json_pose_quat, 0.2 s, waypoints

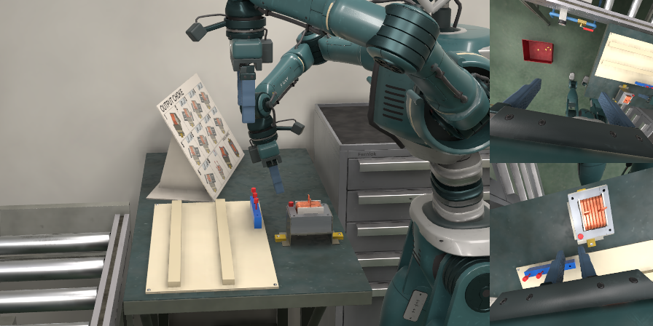R 321 -271 111, -26 2 -97, -1 100 2, 26. L 430 235 442, 0 0 -100, 0 -100 0, 110. Base. Camera 515 1585 788, -6 -95 -31, -100 6 -1
{"right": {"position": [0.321, -0.271, 0.111], "rotation": [0.129, 0.004, -0.992, -0.012], "gripper": 0.026}, "left": {"position": [0.430, 0.235, 0.442], "rotation": [0.000, 1.000, 0.001, 0.000], "gripper": 0.110}, "base": [0.000, 0.000, 0.000]}

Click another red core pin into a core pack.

{"right": {"position": [0.351, -0.304, 0.106], "rotation": [0.127, 0.003, -0.992, -0.004]}, "left": {"position": [0.430, 0.234, 0.442]}}
